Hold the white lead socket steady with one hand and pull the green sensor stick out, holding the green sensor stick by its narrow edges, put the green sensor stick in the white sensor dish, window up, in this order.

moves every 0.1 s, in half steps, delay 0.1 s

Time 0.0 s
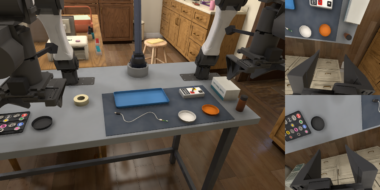C532 R440574353501600500599500512075 L577565380499600500599501512075

hold
R504500501500498500500 L498502500500502502500
R510500501498496498460 L494502499497506504460
R522502505495492495460 L486506496495516505460
R535504509491486493460 L479508493491524509461
R549506513489480490474 L473510490488530514500
R555506512487478490500 L469512490486534516500
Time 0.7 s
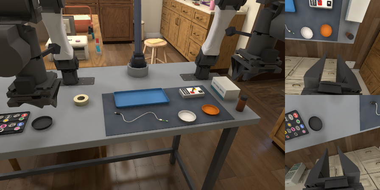C532 R443575354503600497599498517022 L575566380496600498600504504022

R559506512487478490500 L469514490486538516500
R561506513486478488500 L467516489486538516500
R561508513486476488500 L467516487485538518500
R561508515486476488500 L467516487485538518500
R561508515488476488500 L469516488483538518500
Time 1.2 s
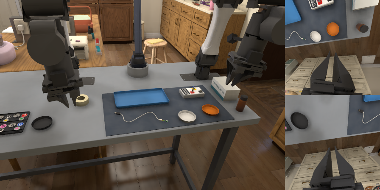C532 R457577357513598488594492534014 L568570377481598490595516474014

R561506513488476488500 L469516490483538518500
R561506511488476488500 L469518490486538516500
R561508513486476488500 L469518490486538516500
R561510515486476488500 L469518490485538518500
R561510513485476490500 L471520490485538518500
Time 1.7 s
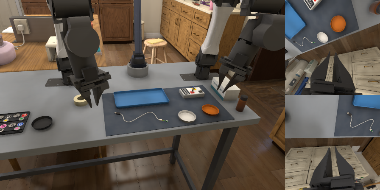C532 R471579360524595482585488552014 L561574375465593487580523445014

R561510513485478490500 L471520490485538518500
R559508514488478488500 L471520492486538516500
R559508514488476488500 L469520492486538516500
R559510514486476488500 L469520492485538518500
R559512514486476488500 L469520492485538518500
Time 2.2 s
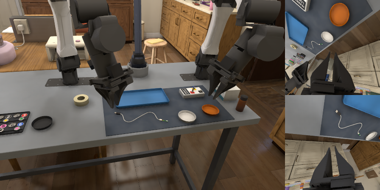C532 R485581363536590477573488568014 L554579373449585490556525421014

R560512516486476488500 L471520492485538518500
R560510516488476488500 L471522492485538518500
R560510516488476488500 L473524490485538518500
R561510515486476488500 L473522492486538516500
R561514513486476488500 L473522492486538516500
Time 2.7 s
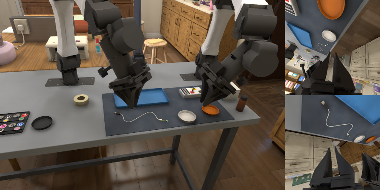C532 R499584367548584476558490581014 L548584371436577499526521406014

R559516512487476490500 L475522494485538518500
R559514514487476490500 L475524494485538518500
R557514514487476490500 L475522494485536518500
R555516514488478488500 L477522493486536516500
R551516513489480490500 L479522493488532516500
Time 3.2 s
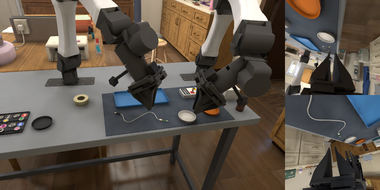C532 R512587370560577477541495591014 L542589370428568511494510401014

R543514512491482491500 L482520496490528513500
R533512511493486493500 L486514496492520511500
R523508507495490495500 L490508497495514507500
R514506504496494497500 L492504499497508506500
hold
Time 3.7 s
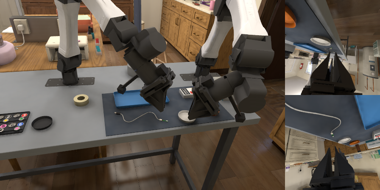C532 R521590373567571480530499596014 L539593368425563521473501404014

L496500499500502502500
hold
hold
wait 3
R502510502
R499520504498496498500
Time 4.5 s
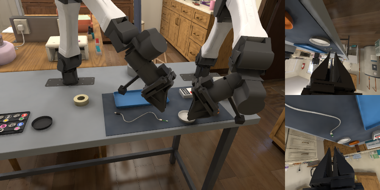C532 R522590373567571480529500596014 L539593368425562522472500404014

R499532506496494497500
R499540506496494497500
R499542504496494497500
R502538502498494498500
R504528503
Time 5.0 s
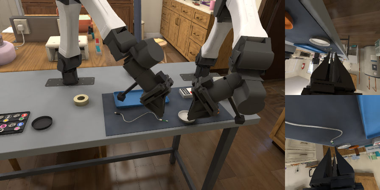C532 R521598374569570481526501597014 L539593368425562522472500404014

R504518503498496498500
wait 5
R500504500500498500496
hold
hold
hold
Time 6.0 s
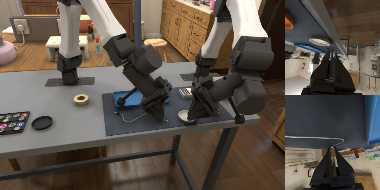C532 R521601374570569481525501597014 L539593368425562522472500404014

hold
R502504502500498500497
hold
R500504500500498500497
hold
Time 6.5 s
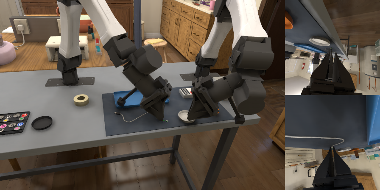C532 R521601374570569481525501597006 L539593368425562522472500404014

hold
R500504502500498500506
hold
hold
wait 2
R500496502499498496500 L485504506502500502500
